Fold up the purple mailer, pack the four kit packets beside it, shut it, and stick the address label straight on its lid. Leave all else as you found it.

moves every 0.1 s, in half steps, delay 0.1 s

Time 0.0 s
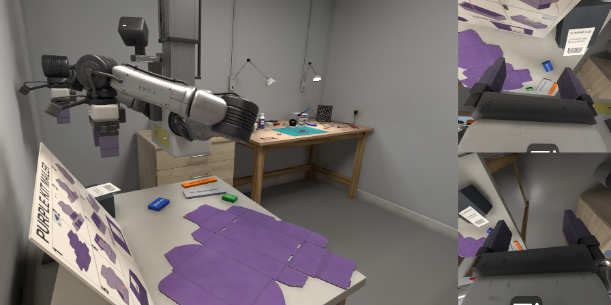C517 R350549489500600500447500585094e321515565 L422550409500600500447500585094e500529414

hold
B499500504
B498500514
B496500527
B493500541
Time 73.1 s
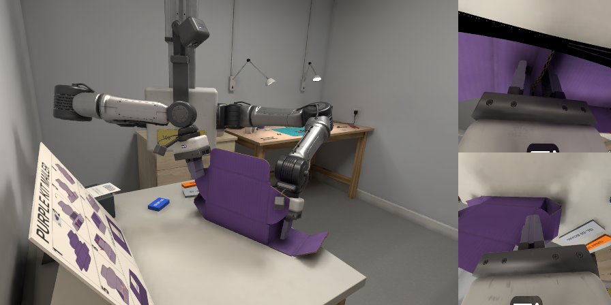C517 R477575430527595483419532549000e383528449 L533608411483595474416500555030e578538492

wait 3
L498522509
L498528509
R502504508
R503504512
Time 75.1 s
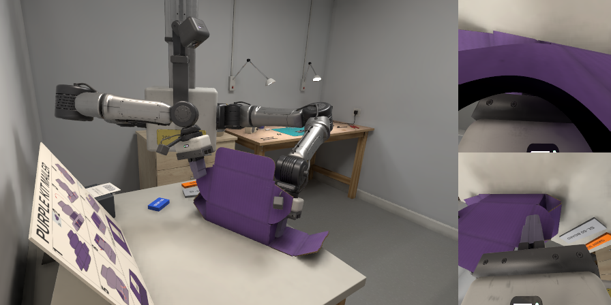C517 R478575432527595483419532550000e384528449 L532608412483595474417500556003e578538492

R496502501 L500524508
R493502496 L498520509
R489502488 L498518509
R486502485
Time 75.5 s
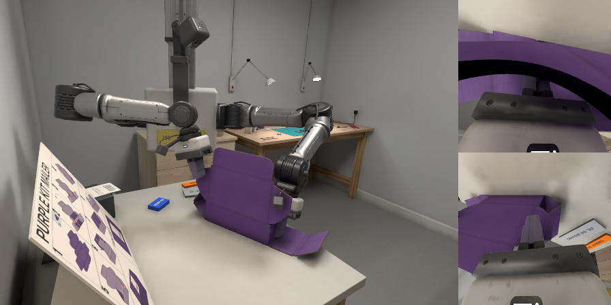C517 R477575430527595483419532549000e383528449 L532608412483595474417500556002e578538492

R489502488
R493502498
hold
hold
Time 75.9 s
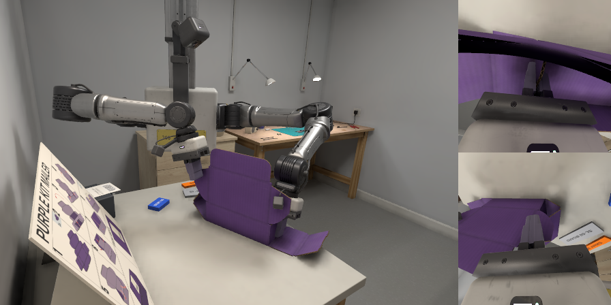C517 R476575429527595483419531549000e382529449 L532608412483595474417500556002e578538492

R463504524494504508500e477476508
R430506547489508515540
R426514566485510520540
R451524575485510522540
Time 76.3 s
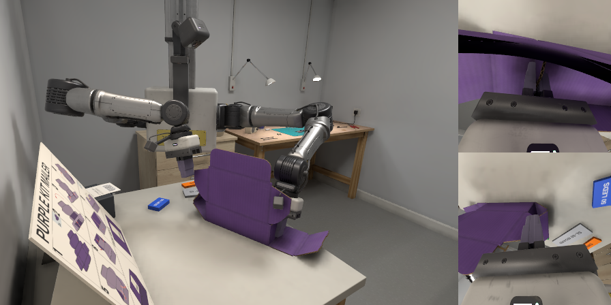C517 R467575434520595478419529551000e377525451 L532608412483595474417500555002e578538492

R495534578485510520540
R529538573486508518540
R544538567487506516534
R537532556491506513500
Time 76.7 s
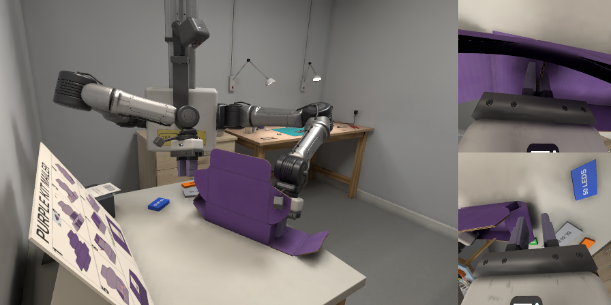C517 R469583451503594465418523553034e389519452 L532608412483595474417500555002e578538492

R521520534496504507500
hold
R497502503
hold
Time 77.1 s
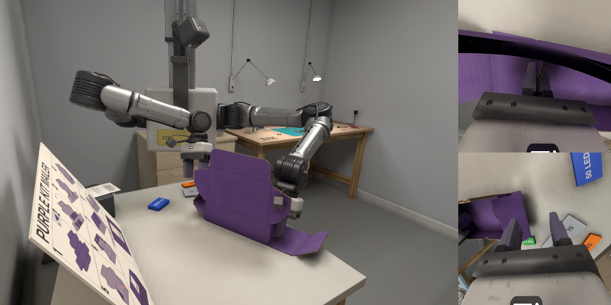C517 R471585455500593463419521554050e395519452 L532608412483595474417500555002e578538492

R500506502500500500500
R513524493494500493500
R528540480490500484500
R541538473486498479500
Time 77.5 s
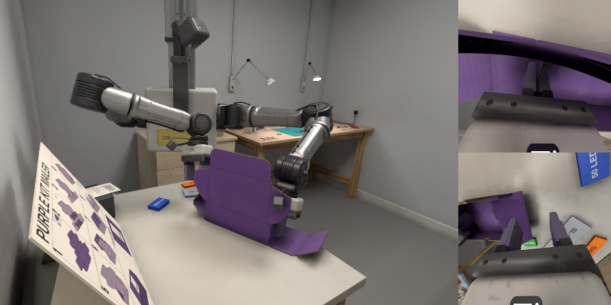C517 R474590453504591459420528553050e397522451 L532608412483595474417500555002e578538492

R548528469486498477500
R548520471486500477500
R547514473487500481500
R541508475
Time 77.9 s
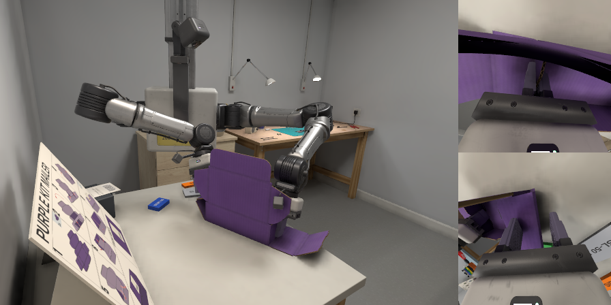C517 R483594447517586451425543550050e400527450 L532608412483595474417500555002e578538492

R538506478500500500500e532504504
R536502478506500507500
R530502482510500514500
R520508489514500521500
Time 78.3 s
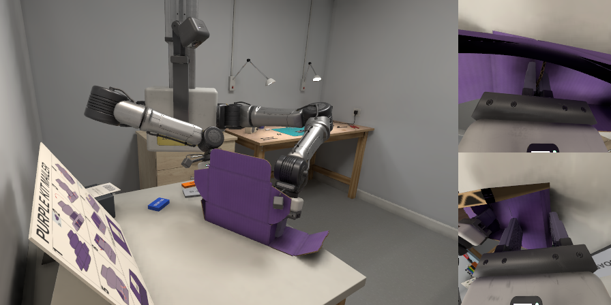C517 R492594441515587453424540551051e408529451 L532608412483595474417500555002e578538492

R507516496517500527500
R500514502513500519500
hold
hold
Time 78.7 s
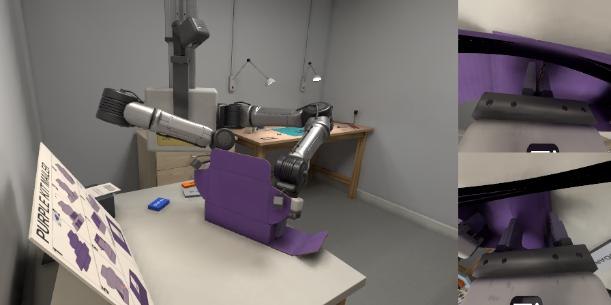C517 R493596440503592461419526553050e414530452 L532608412483595474417500555002e578538492

hold
R495510505507500513500
R492516508517500525485
R494516508520500530500
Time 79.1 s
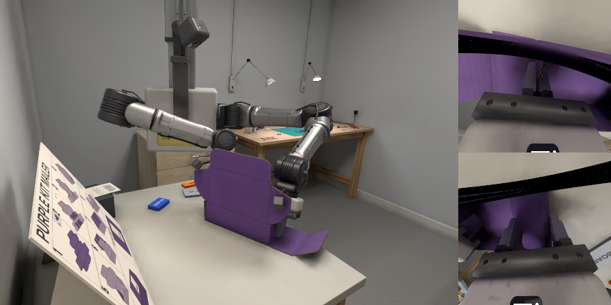C517 R493598440495594466418516555050e416531453 L532608412483595474417500555002e578538492

R494514508519500526472
R492516508511500518500
R488518509504500507468
R488518509
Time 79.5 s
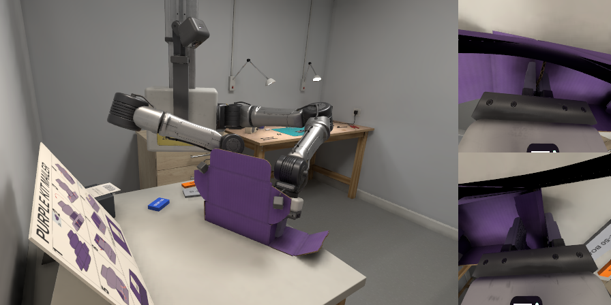C517 R492600441483595474417500555032e420533454 L532608412483595474417500555002e578538492

R488518509
R492518508
R497520505
hold
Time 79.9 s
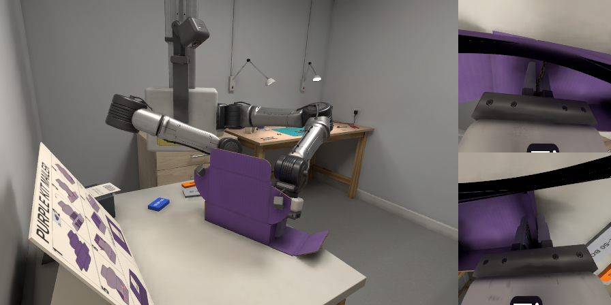C517 R490604442483595474417500555014e420535453 L532608412483595474417500555002e578538492

hold
hold
R497502503500500500486
hold
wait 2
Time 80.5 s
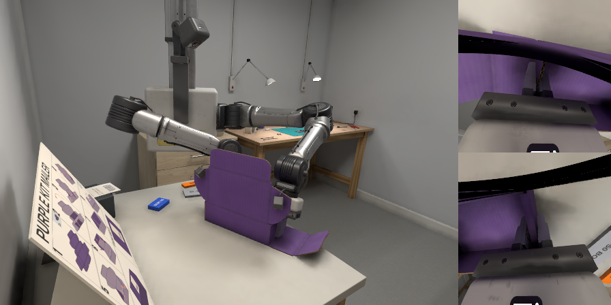C517 R490604442483595474417500555009e419535453 L532608412483595474417500555002e578538492

R499502502
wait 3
R499514502
R499524502
R499534502
R499542502
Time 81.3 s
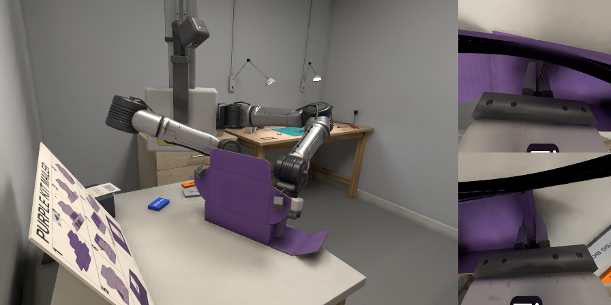C517 R490604442483595474417500555009e419536453 L532608412483595474417500555002e578538492

R497548503
R497554503
R499556502
R498502507500500500500 L500504506500500500500
